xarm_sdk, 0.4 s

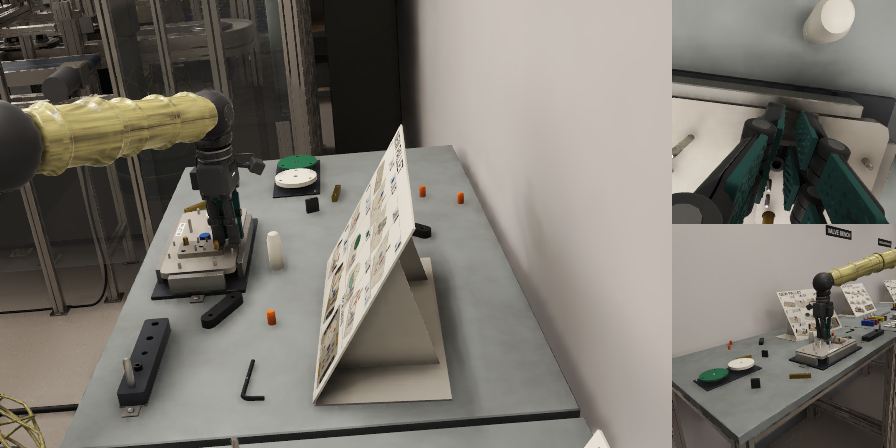R 653 -400 72, 1 0 -100, -62 -79 0, 11. Base. Camera 227 -1653 672, 42 80 -42, 86 -50 -8
arm.set_servo_cartesian([652.9, -399.9, 71.8, -179.8, -0.2, -38.0])
arm.set_gripper_position(87)
base.move(0.0, 0.0, 0.0)

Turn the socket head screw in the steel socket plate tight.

arm.set_servo_cartesian([653.9, -399.3, 72.4, -179.8, -0.2, -38.2])
arm.set_gripper_position(201)
